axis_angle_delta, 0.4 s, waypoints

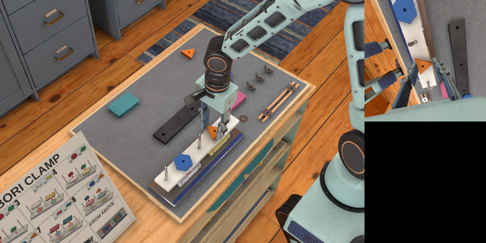R 416 35 98, 0 0 -100, 100 0 0, 44. Base. Camera -1 648 1064, 40 -47 -79, -75 -66 0

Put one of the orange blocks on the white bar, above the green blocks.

position: 0.0 0.0 0.0; rotation: -0.16 -0.95 0.28 0.1; gripper: 6.1
base: 0.0 0.0 0.0
